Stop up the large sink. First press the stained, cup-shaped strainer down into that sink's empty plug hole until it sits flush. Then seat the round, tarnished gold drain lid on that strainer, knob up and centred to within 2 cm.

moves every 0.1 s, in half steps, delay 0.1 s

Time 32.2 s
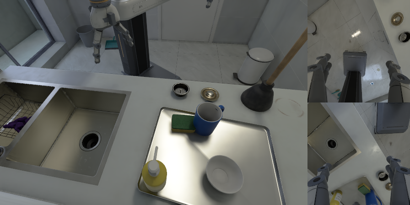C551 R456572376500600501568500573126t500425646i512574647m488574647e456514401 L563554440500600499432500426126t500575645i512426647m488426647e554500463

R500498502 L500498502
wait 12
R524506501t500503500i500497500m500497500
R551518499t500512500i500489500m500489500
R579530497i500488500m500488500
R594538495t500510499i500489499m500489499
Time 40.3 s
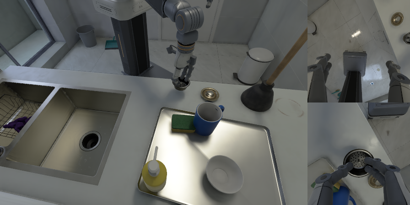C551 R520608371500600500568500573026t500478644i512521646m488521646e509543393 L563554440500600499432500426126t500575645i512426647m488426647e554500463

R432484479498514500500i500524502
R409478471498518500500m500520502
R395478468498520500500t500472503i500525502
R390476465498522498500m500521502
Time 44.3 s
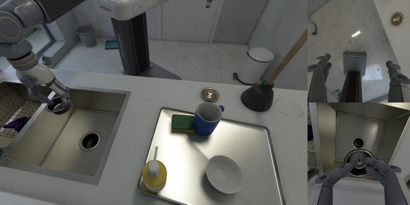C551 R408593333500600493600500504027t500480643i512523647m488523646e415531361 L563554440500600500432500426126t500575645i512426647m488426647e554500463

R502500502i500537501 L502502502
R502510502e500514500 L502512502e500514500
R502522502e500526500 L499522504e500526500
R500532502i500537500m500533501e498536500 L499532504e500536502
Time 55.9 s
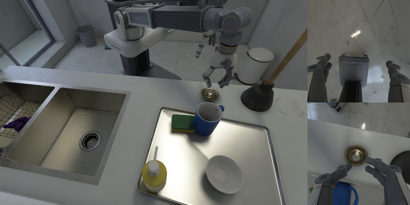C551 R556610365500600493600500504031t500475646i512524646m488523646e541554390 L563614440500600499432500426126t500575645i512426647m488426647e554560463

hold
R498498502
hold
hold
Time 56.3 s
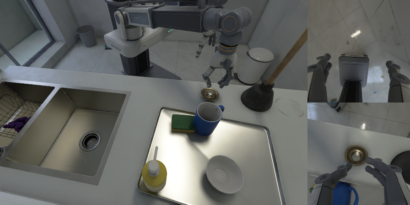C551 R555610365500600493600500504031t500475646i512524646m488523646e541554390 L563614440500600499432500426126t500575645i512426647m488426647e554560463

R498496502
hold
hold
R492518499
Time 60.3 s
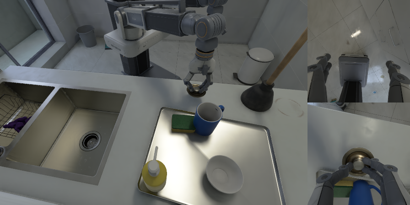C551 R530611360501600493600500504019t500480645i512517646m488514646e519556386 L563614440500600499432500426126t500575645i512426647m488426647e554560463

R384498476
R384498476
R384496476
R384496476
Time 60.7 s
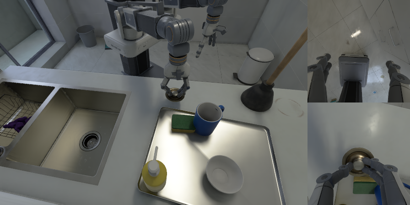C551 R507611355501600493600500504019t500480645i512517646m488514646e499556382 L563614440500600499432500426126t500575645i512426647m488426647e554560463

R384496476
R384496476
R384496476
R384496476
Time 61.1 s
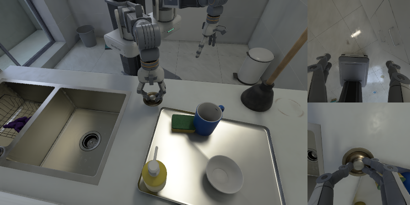C551 R484611350501600493600500504019t500480645i512517646m488514646e479556378 L563614440500600499432500426126t500575645i512426647m488426647e554560463

R384498476i500490497
R386498476
R386496476
R386496476
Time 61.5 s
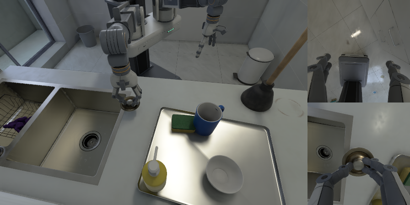C551 R461611345501600493600499504019t500480645i512516646m488514646e460556373 L563614440500600499432500426126t500575645i512426647m488426647e554560463

R384498476
R384502476
R386512476
R390526477
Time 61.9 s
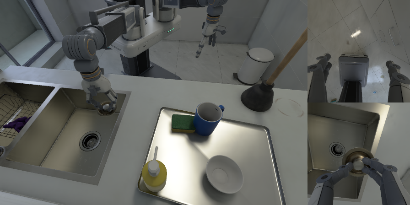C551 R438612340501600493600499504019t500480645i512516646m488514646e441557368 L563614440500600499432500426126t500575645i512426647m488426647e554560463

R398544478
R408560481
R421578485
R435590487
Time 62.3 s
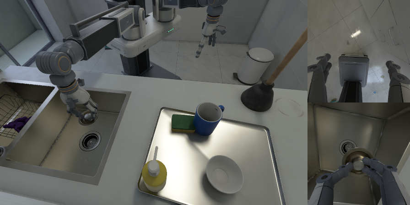C551 R419625336501600493600499504019t500480645i512516646m488514646e424567364 L563614440500600499432500426126t500575645i512426647m488426647e554560463

R449600489
R459604492
R469600494
R475588494
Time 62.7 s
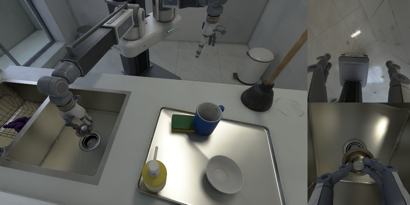C551 R410646334501600493600499504019t500480645i512516646m488514646e417585362 L563614440500600499432500426126t500575645i512426647m488426647e554560463

R480566497
R486540500
R494520501
R498506500
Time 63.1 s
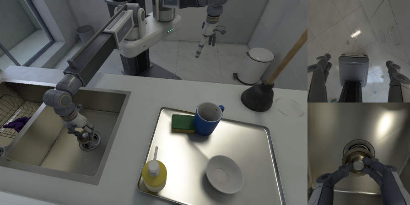C551 R407656333501600493600500504019t500480645i512516646m488514646e414594361 L563614440500600499432500426126t500575645i512426647m488426647e554560463

R500502500
hold
hold
Rt500511497i500490496
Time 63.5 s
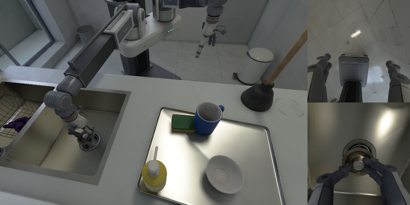C551 R407657333501600493600500504019t500480645i512516646m488514646e414594361 L563614440500600500432500426126t500575645i512426647m488426647e554560463

R500496502
hold
hold
R502512502
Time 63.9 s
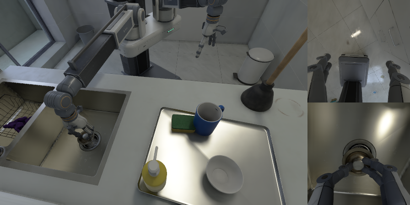C551 R407657333501600493600500504019t500479645i512516646m488513646e414594361 L563614440500600500432500426126t500575645i512426647m488426647e554560463

R504530501
R506538501
R504534501
R502526502
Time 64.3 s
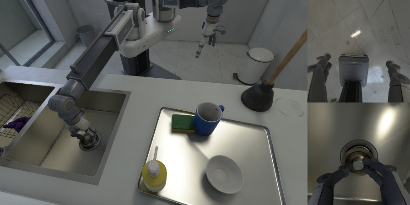C551 R407664333501600493600500504019t500479645i512516646m488513646e415600361 L563614440500600499432500426126t500575645i512426647m488426647e554560463

R502520502
R502514500
R500512500
R500506502
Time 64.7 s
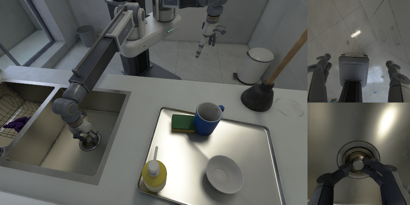C551 R408667333500600493600500504019t500479645i512516646m488514646e415603361 L563614440500600499432500426126t500575645i512426647m488426647e554560463

hold
hold
R500502502t500506498i500495498m500496498
R498498500t500501500i500500501m500499500
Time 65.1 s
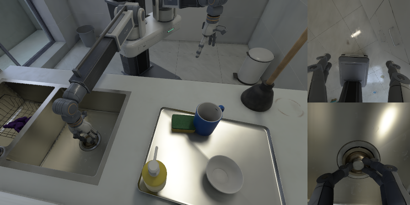C551 R408667333500600493600500504019t500479645i512516646m488514646e415603361 L563614440500600499432500426126t500575645i512426647m488426647e554560463

R498494500t500498500i500502500m500502500
R500490502t500497500i500503500m500503500
R500484502t500496500i500504500m500504500
R500474502t500492500i500509500m500512500
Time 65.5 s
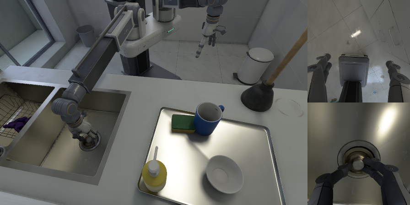C551 R407666333501600493600500504025t500476645i512519646m488517646e415602361 L563614440500600500432500426126t500575645i512426647m488426647e554560463

R500456502t500485500i500517500m500519500
R500434502t500478500i500523501m500526500
R500410502t500483500i500520501m500521500
R500390502t500490500i500513500
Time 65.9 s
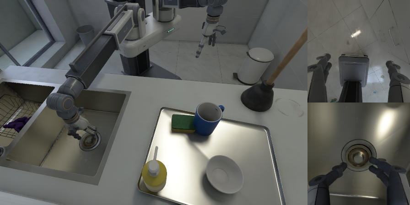C551 R407655333501600493600500504066t500457646i512539647m488540647e415593361 L563614440500600500432500426126t500575645i512426647m488426647e554560463

R502380502
R502376502
R502376502
R501384504
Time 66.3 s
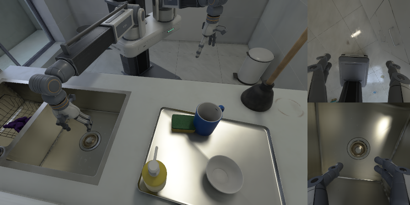C551 R407631333500600493600500504074t500454646i512545646m488545647e415572361 L563614440500600500432500426126t500575645i512426647m488426647e554560463

R501424504
R499468504
R500494502
hold
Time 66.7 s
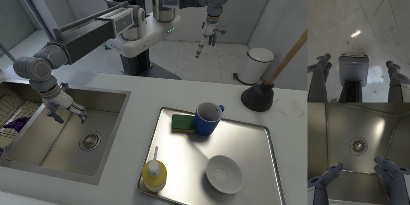C551 R407622333501600493600500504075t500454646i512545646m488545647e415564361 L563614440500600500432500426126t500575645i512426647m488426647e554560463

hold
hold
hold
R502498502
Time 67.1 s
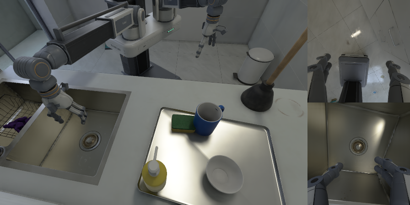C551 R407622333501600493600500504075t500454646i512545646m488545647e415564361 L563614440500600499432500426126t500575645i512426647m488426647e554560463

hold
hold
hold
hold
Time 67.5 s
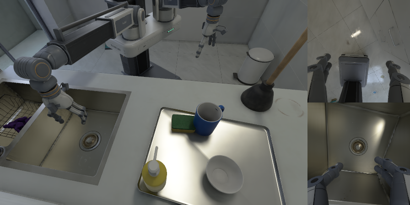C551 R408622333501600493600500504075t500454646i512545646m488545647e415564361 L563614440500600499432500426126t500575645i512426647m488426647e554560463

hold
hold
hold
hold
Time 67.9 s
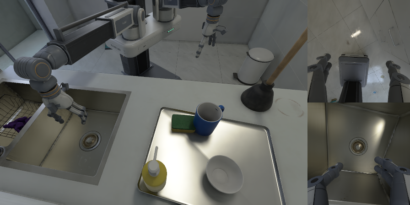C551 R408622333501600493600500504075t500454646i512545646m488545647e415564361 L563614440500600499432500426126t500575645i512426647m488426647e554560463

hold
hold
hold
hold
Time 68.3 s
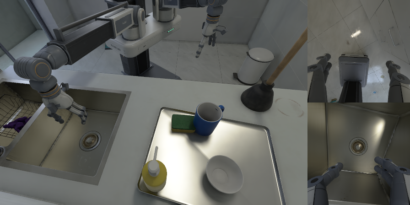C551 R408622333501600493600500504075t500454646i512545646m488545647e415564361 L563614440500600499432500426126t500575645i512426647m488426647e554560463

hold
hold
hold
hold
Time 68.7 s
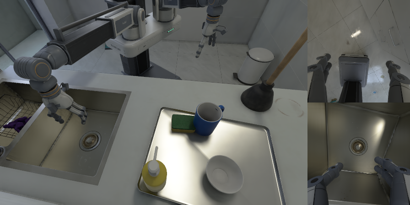C551 R408622333501600493600500504075t500454646i512545646m488545647e415564361 L563614440500600500432500426126t500575645i512426647m488426647e554560463

done
